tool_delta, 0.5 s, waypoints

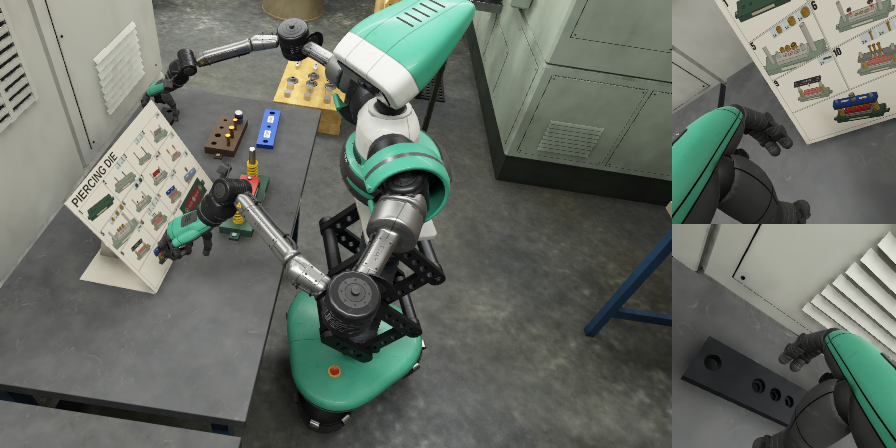R -472 919 1361, 2 100 -1, -98 2 19, 78, tips 15 0 125, 24 93 125, 7 93 126, -10 40 66, -22 39 59. L -241 846 722, 1 100 0, 99 -1 14, 54, tips 15 -12 124, 24 -81 126, 6 -82 126, -10 -40 66, -21 -39 59. Base. Camera 1849, 8 70 71, 99 -11 0

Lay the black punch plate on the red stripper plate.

R484520515499500492501t500500500i500500500m500500500r500500500l500500500 L500500500500500500501t500501500i500500500m500500500r500500500l500500500 B500500500
